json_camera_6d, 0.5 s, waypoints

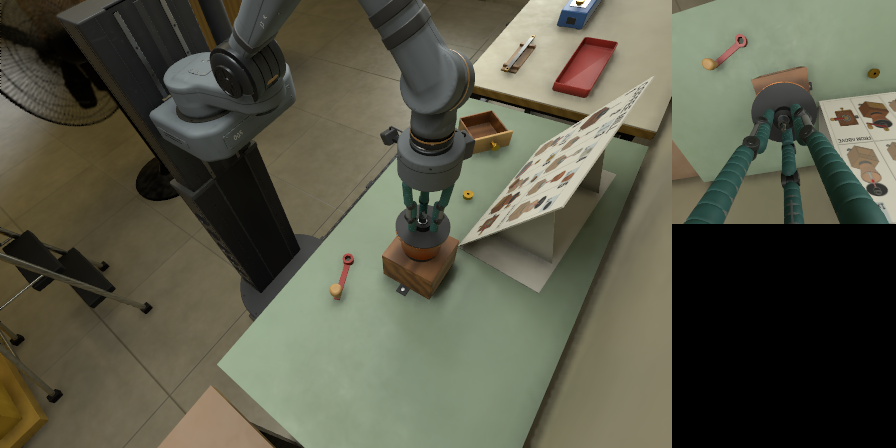R 169 -7 695, 13 59 80, 13 -81 57, 31. Base. Camera 759, -15 -59 -80
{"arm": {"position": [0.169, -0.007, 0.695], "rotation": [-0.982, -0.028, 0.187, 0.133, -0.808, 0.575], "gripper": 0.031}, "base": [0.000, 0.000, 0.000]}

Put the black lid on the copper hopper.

{"arm": {"position": [0.169, -0.007, 0.694], "rotation": [-0.980, -0.022, 0.196, 0.134, -0.803, 0.580], "gripper": 0.048}, "base": [0.000, 0.000, 0.000]}
